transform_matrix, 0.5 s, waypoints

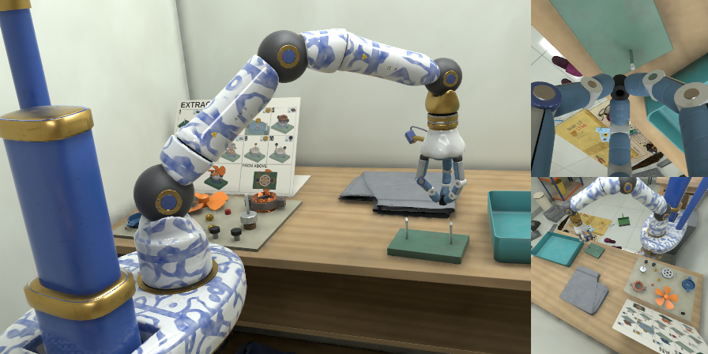R 456 -412 135, -2 -1 -100, 54 -84 0, 10, tips 0 -14 145, 12 7 145, -11 6 145. Base. Camera -686 -712 595, 80 52 -32, 51 -85 -10
matrix: 0.840 0.543 -0.015 0.456 0.543 -0.840 -0.006 -0.412 -0.016 -0.003 -1.000 0.135; gripper: 0.010; thumb: 0.000 -0.014 0.145; index: 0.012 0.007 0.145; middle: -0.011 0.006 0.145
base: 0.000 0.000 0.000

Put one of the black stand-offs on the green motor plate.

matrix: 0.840 0.543 -0.015 0.464 0.543 -0.840 -0.007 -0.426 -0.016 -0.002 -1.000 0.099; gripper: 0.000; thumb: 0.000 -0.006 0.141; index: 0.001 0.001 0.139; middle: -0.001 0.002 0.140
